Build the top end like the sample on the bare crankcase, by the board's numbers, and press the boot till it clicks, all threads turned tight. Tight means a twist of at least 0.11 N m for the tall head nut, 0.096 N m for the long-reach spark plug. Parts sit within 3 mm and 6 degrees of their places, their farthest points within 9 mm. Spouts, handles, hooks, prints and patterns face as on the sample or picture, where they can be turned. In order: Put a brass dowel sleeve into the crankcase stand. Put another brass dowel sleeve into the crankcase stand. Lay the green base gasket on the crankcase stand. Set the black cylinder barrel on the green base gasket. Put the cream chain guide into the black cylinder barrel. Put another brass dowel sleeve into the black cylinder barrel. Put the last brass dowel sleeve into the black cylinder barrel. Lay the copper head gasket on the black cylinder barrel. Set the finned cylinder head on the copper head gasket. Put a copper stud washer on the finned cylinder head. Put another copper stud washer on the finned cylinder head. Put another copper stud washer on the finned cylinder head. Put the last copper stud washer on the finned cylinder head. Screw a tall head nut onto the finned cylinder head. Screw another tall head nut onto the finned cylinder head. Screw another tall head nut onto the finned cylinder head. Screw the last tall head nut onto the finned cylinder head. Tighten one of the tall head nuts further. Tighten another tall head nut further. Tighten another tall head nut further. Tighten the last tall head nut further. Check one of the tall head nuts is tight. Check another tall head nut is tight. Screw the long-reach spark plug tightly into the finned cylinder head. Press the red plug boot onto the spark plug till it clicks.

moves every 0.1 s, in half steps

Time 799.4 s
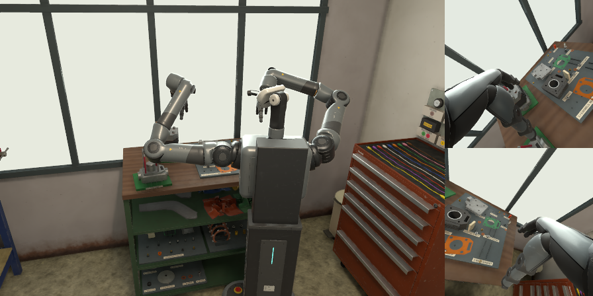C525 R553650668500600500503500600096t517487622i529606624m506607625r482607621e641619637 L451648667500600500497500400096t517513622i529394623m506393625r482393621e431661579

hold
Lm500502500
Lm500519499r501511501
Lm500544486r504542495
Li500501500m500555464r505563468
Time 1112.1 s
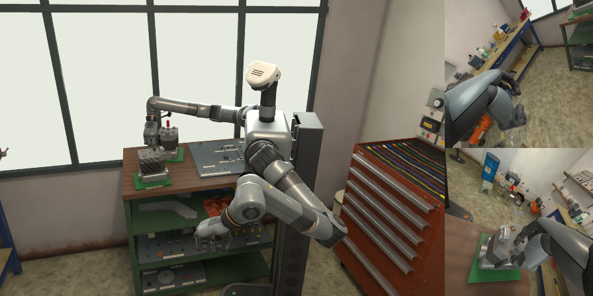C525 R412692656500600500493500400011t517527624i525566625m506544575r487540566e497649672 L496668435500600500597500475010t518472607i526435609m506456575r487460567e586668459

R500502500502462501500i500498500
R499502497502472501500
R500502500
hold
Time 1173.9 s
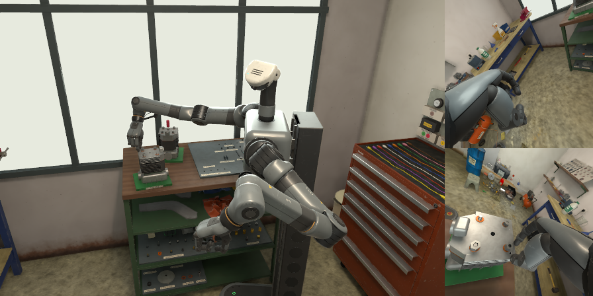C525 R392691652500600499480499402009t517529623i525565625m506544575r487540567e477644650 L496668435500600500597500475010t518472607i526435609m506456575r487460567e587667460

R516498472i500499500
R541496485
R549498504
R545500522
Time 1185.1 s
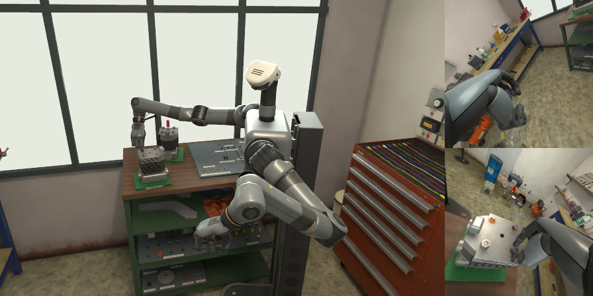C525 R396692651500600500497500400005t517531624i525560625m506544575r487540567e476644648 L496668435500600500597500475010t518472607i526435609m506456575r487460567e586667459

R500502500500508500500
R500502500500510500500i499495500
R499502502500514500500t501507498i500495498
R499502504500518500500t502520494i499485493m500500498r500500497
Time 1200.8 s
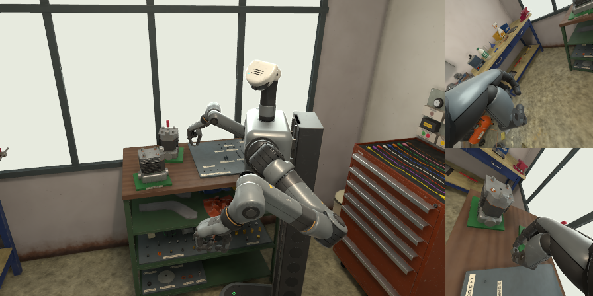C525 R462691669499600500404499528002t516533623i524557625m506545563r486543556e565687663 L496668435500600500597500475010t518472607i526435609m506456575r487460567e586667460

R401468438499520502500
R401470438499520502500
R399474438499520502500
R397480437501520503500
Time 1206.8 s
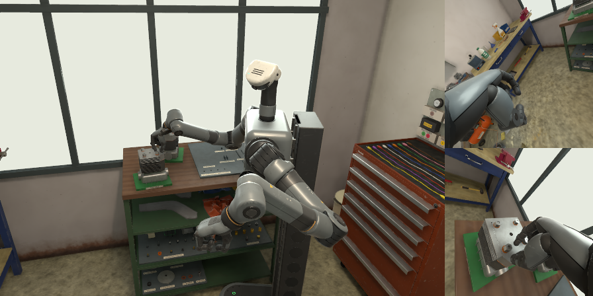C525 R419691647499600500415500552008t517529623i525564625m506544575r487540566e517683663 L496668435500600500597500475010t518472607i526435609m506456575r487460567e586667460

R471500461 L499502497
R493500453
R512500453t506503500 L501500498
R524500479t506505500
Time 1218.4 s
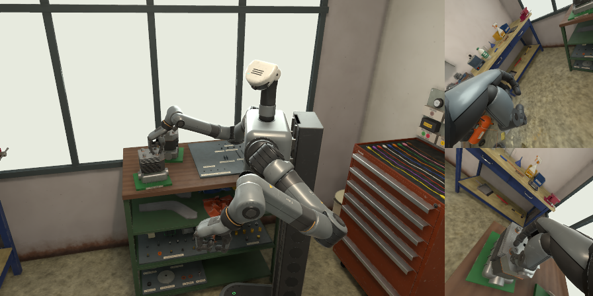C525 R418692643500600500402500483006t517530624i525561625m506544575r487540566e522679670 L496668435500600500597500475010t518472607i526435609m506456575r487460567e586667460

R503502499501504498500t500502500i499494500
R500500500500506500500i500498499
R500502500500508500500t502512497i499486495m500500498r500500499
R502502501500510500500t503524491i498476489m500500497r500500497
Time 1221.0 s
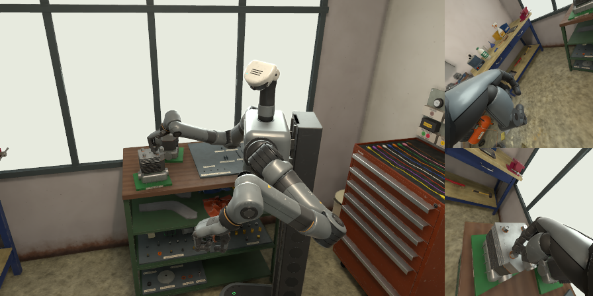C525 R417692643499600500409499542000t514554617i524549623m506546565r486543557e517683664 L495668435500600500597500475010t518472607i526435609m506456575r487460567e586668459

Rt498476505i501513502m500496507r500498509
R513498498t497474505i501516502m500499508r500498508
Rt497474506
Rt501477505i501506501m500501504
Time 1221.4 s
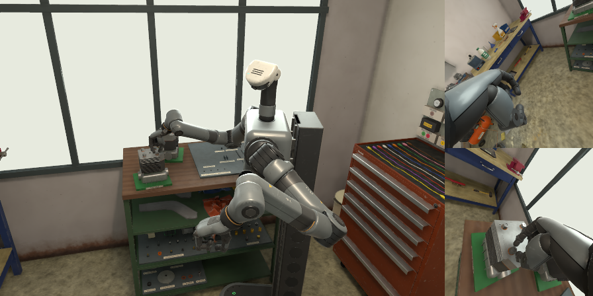C525 R419692644500600500409500542004t511534620i525565625m506543573r487540566e518683664 L496668435500600500597500475010t518472607i526435609m506456575r487460567e586667459

R498500495t506490503r500500501 L499502497
Rt505498502
Rt504502501
R501500503t501503500
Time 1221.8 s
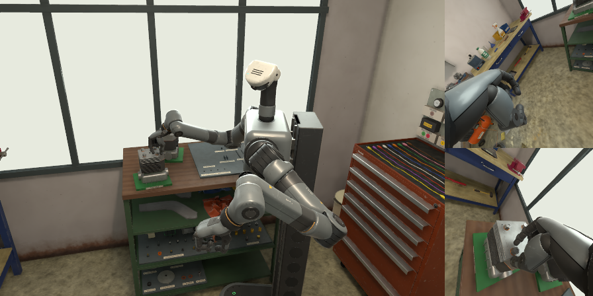C525 R418692643500600500409500542014t515525623i525566626m506543575r487540567e517683664 L496668435500600500597500475010t518472607i526435609m506456575r487460567e586668459

Rt501502500i500499499
L500500500
R499500502 L497500501
hold
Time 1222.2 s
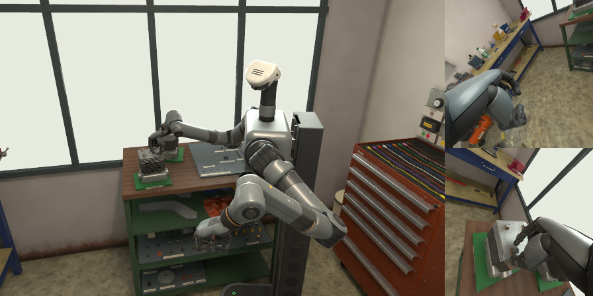C525 R419692643500600500409500542010t517527623i525565625m506543575r487540567e517683664 L496668435500600500597500475010t518472607i526435609m506456575r487460567e586668459

hold
hold
hold
R500500500500496500500
R500500500500468500500
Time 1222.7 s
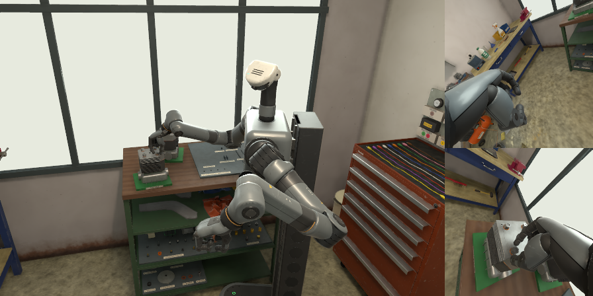C525 R419692643500600500409500541010t517527623i525565625m506543575r487540567e518683664 L496668435500600500597500475010t518472607i526435609m506456575r487460567e586668459

R498500499500438500500
R499500502500430500500
R499500502500436500500
R498500499498454499500
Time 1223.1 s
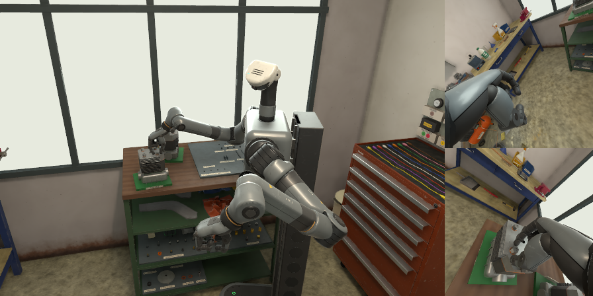C525 R418692643500600501400500501010t517527623i525565625m506543575r487540567e522679670 L496668435500600500597500475010t518472607i526435609m506456575r487460567e586668459

R498500499498476499500
hold
R500500500500498500500
Ri500501500
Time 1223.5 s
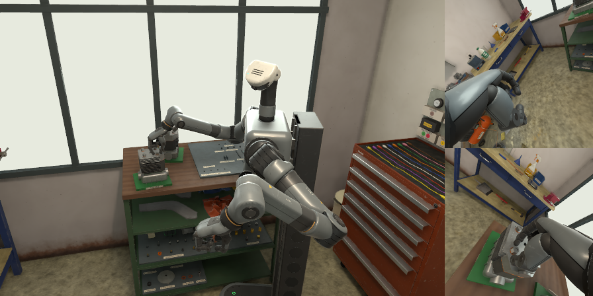C525 R418692643500600500401500484010t517527623i525565625m506543575r487540567e522678670 L496668435500600500597500475010t518472607i526435609m506456575r487460567e586668459

hold
Rt500502500i500498500
R500500500500502500500t500505500i499496500
hold
R500500500500504500500t500504500i500495500
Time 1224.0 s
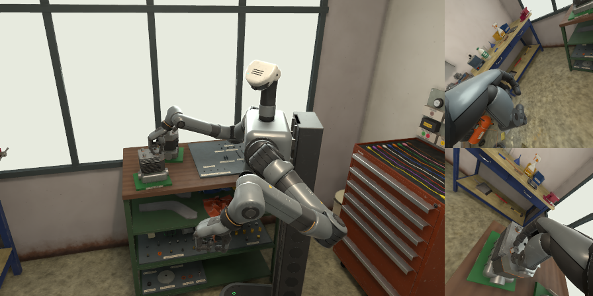C525 R418692643500600500401500485005t517531623i525561625m506543575r487540567e522678670 L496668435500600500597500475010t518472607i526435609m506456575r487460567e586668459

R500500500500506500500t500504500i499495500
R500500500500506500500t500499500
R500500500500506500500t501505498i500495498
R500500500500506500500t502517494i499484493m500500498r500500498
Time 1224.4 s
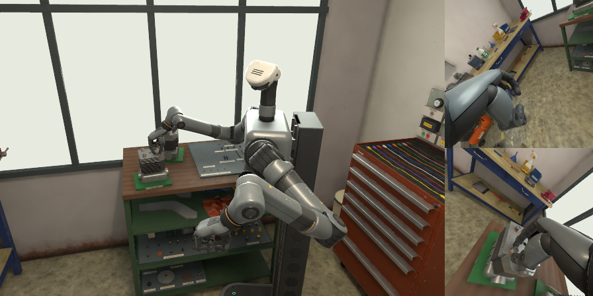C525 R418692643500600500401500490002t517532623i525558625m506543575r487540567e522679670 L496668435500600500597500475010t518472607i526435609m506456575r487460567e586668459

R502500501500508500500t504528489i498474487m500500497r500500497
R502498501500512500500t504531487i498472485m500500497
R500498500500514500500m500500497r500500497
R499498502502514501500t507529487m500500497r500500497
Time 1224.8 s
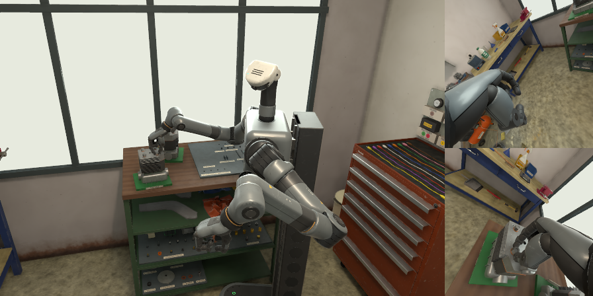C525 R418692642500600500400500498000t512535622i524557624m506544571r487540563e522680669 L496668435500600500597500475010t518472607i526435609m506456575r487460567e586668459

R501498503502514501500m500500497
R501498504500514500500i498473485m500500497r500500497
R501498504500512500500
R501498504500508500500t511528488m500500497r500500497
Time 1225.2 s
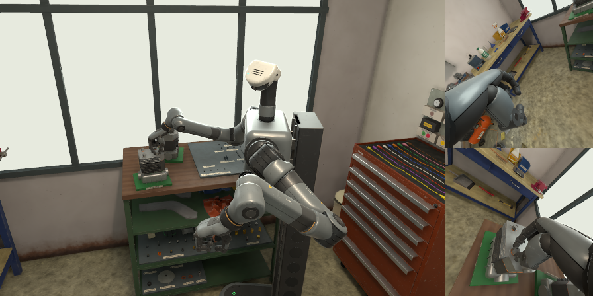C525 R418692642500600500400500507000t512535622i524557624m506544568r487540560e521680668 L496668435500600500597500475010t518472607i526435609m506456575r487460567e586668459

hold
Rt511528487m500500497r500501498
hold
R501498503500502500500
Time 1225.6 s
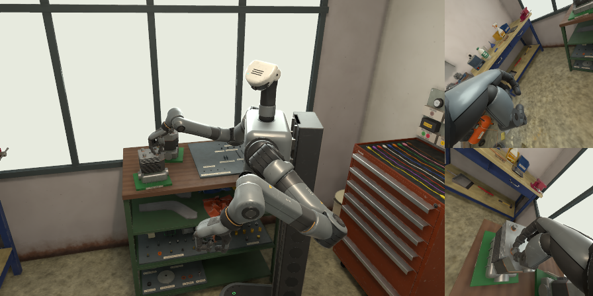C525 R418692642500600500400500509000t513535622i524557624m506544564r487541557e521681668 L496668435500600500597500475010t518472607i526435609m506456575r487460567e586668459

R501498503500510500500t511529487m500501499r500501499
R501498503502520501500
R501498503502526501500
R501498503500526500500
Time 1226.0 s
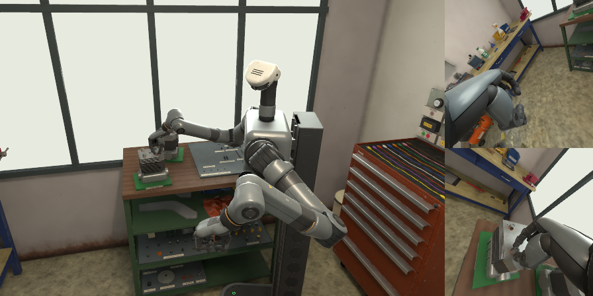C525 R418692643500600500403500523000t513535622i524557624m506545563r487542557e520682667 L496668435500600500597500475010t518472607i526435609m506456575r487460567e586668459

R501498503500526500500
R501498503500526500500
R501498503500526500500
R501498503500526500500t512529487i498472484r500501500
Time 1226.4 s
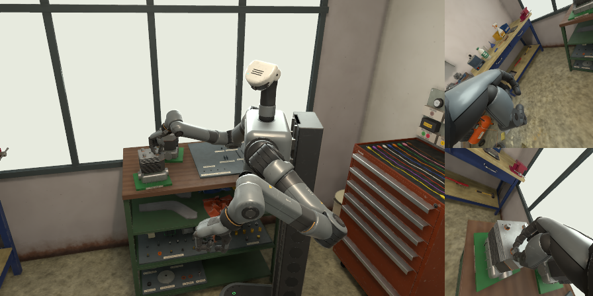C525 R419692643500600500409500541000t513535622i524557624m506545563r487542557e518683665 L496668435500600500597500475010t518472607i526435609m506456575r487460567e586668459

R501498503500526500500
R501498503500526500500
R501498503500526500500
R502498501500526500500
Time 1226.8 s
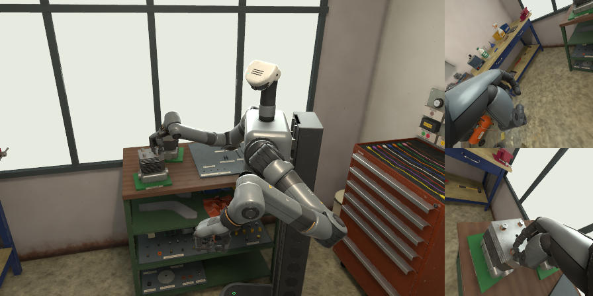C525 R419692643500600500419500558000t514535623i524557624m506545563r486543557e515684662 L496668435500600500597500475010t518472607i526435609m506456575r487460567e586668459

R502498501500526500500
R502498501500526500500
R502498501500526500500e482498490
R502496501502526501500
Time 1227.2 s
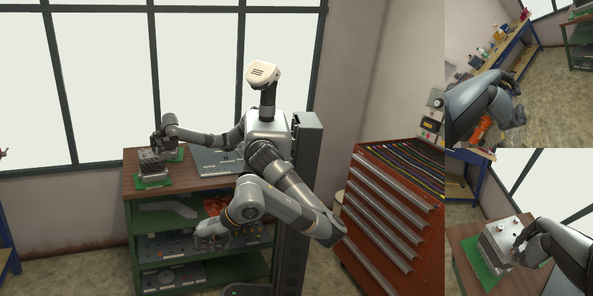C525 R419692643500600500431500573000t514535623i524557624m506545563r486543557e512685659 L496668435500600500597500475010t518472607i526435609m506456575r487460567e586668459

R502498501502526501500t513530486
R502498501500524500500
R502496501500516500500
hold
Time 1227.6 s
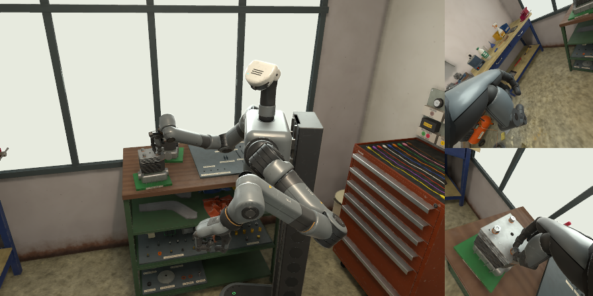C525 R419692643500600500442499582000t514535623i524557624m506545563r486543557e508685656 L496668435500600500597500475010t518472607i526435609m506456575r487460567e586668459

hold
R502498501500510500500
R502498501500518500500
R502496501500514500500
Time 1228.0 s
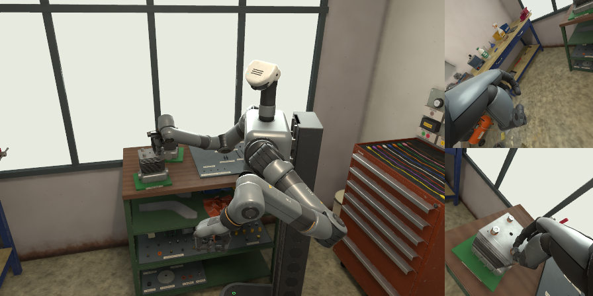C525 R419693642500600500449499586000t514535623i524557624m506545563r486543557e507685654 L496668435500600500597500475010t518472607i526435609m506456575r487460567e586668459

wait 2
Rt511523491i498478489
Rt504508498i499492497
Rt500499500i500501500
Rt500499500i500501500
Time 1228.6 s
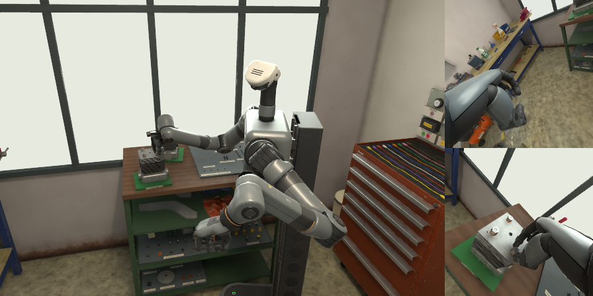C525 R419692642500600500449499586001t513534623i524558624m506545563r486543557e507685654 L496668435500600500597500475010t518472607i526435609m506456575r487460567e586668459

Rt500499500i500502500
R502500501t501498500
Rt501495500i500504500m500500502r500499502
Rt503495500i501506500m500500506r500499505
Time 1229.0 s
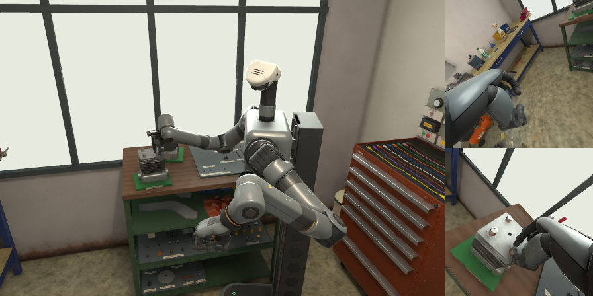C525 R419692643500600500450499586007t514530623i525562625m506545565r487542558e507685654 L496668435500600500597500475010t518472607i526435609m506456575r487460567e586667459

Rr500499505 L503500499
Ri500502500m500500506r500499505
R501500498m500500505r500499505
Rt501500500m500499505r500499504
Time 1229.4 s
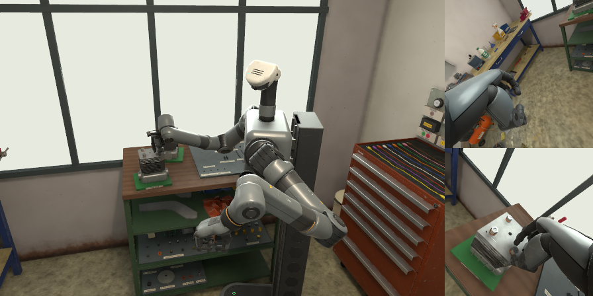C525 R419692643500600500450500586011t516527623i525565625m506544571r487541564e507685654 L496668435500600500597500475010t518472607i526435609m506456575r487460567e586668460

R498500499r500499503
hold
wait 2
R502500501 L497500501
R502500501500494500500
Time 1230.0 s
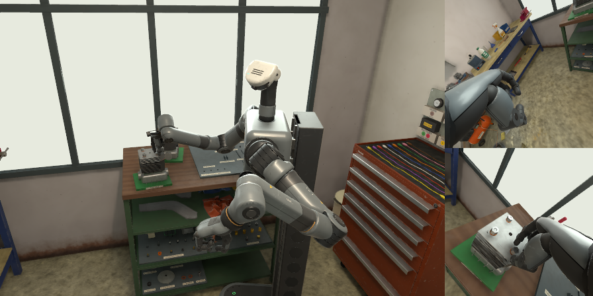C525 R419692643500600500450500586011t517527623i525565625m506543574r487540566e507685654 L496668435500600500597500475010t518472607i526435609m506456575r487460567e586668460

R499500502501464498500
R497500503499430497500
R499498504498414499500e555486555
R499498504500412500500
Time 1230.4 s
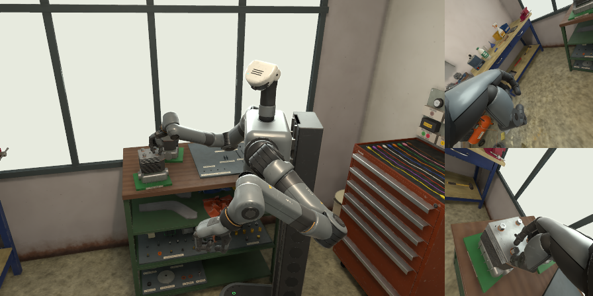C525 R419692643501600500418500557011t517527623i525565625m506543574r487540566e514684662 L496668435500600500597500475010t518472607i526435609m506456575r487460567e586668459

R497500501500412500500
R496500499498412499500
R496500499498416499500
R498500499497428501500
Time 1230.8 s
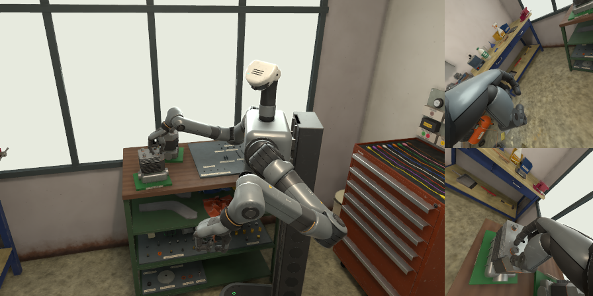C525 R418692643501600501400501497011t517527623i525565625m506543574r487540566e522679670 L496668435500600500597500475010t518472607i526435609m506456575r487460567e586668459

R499500502497450501500
R499500502500472500500
Rt500500501
hold
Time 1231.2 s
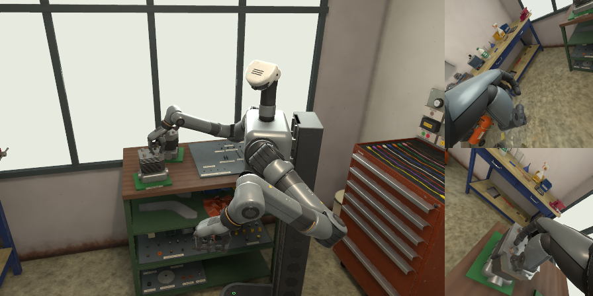C525 R418692643500600501404500472011t517527623i525565625m506543574r487540566e522677672 L496668435500600500597500475010t518472607i526435609m506456575r487460567e586668459

hold
hold
R500500500
Rt500504500i500498501
Rt500506500i499496501
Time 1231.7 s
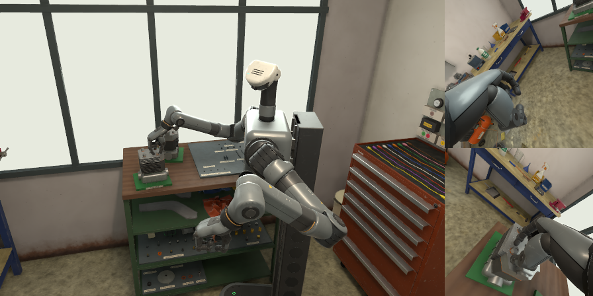C525 R418692643500600500404500472009t517529624i525564625m506543574r487540566e522677672 L496668435500600500597500475010t518472607i526435609m506456575r487460567e586668459

Rt500506500i499495500
R500500500500504500500t500506499i499493499
R499500502500506500500t500501499i499493499
R500500500500506500500t501502499i500499499
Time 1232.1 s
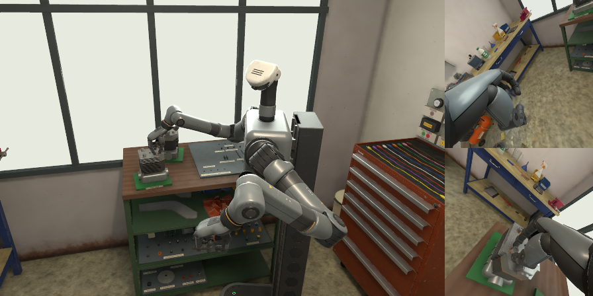C525 R418692643500600500403500475003t516532624i525559625m506543574r487540566e522677671 L496668435500600500597500475010t518472607i526435609m506456575r487460567e586668459

R500500500500506500500t502513496i499488495m500500499r500500499
R500500500500506500500t503524492i498480491m500500497r500500497
R500498500499508502500t503520494i499483494
R499498502499512502500i499484494m500500497r500500497
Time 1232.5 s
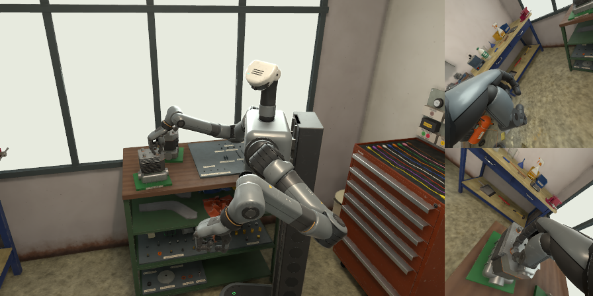C525 R418692643499600500402499481000t515534623i524558625m506543572r487540564e522678671 L496668435500600500597500475010t518472607i526435609m506456575r487460567e586668459

R499498502500514500500t504519493i498483492m500500497r500500497
R499500502500514500500t504521492i498481491m500500497r500500497
R499500502500514500500t505524490i498478489m500500497r500500497
R499498502500514500500t506526490i498477489m500500497r500500497
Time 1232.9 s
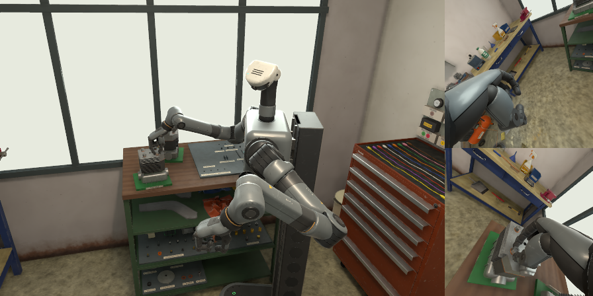C525 R418692643500600500400500491000t514535623i524557624m506544568r487540560e522679670 L496668435500600500597500475010t518472607i526435609m506456575r487460567e586668459

R499498502500512500500t508528488i498475487m500500497
R499498502500508500500t509531486i498472484m500500497r500501498
hold
Ri498472485m500501498r500501499
Rr500501499
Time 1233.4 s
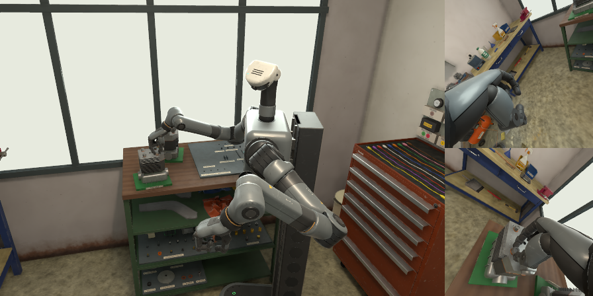C525 R418692642500600500400500496000t513535623i524557624m506544564r487541558e522679670 L496668435500600500597500475010t518472607i526435609m506456575r487460567e586668459

R499498502500502500500
R499498502500510500500
R501498504502520501500
R501498504502526501500
